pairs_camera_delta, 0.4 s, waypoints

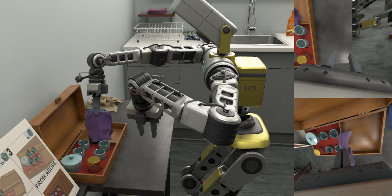R -207 56 1224, -1 99 14, 13 -14 98, 3. L 4 122 1042, 12 80 59, 92 13 -37, 37. Base. Camera 1452, -3 -92 -38

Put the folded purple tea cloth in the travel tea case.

R: position x=-1 y=+19 z=+6 rotation rx=-0.1 ry=+0.1 rz=+0.1 grip=-3 | L: position x=+0 y=+0 z=+0
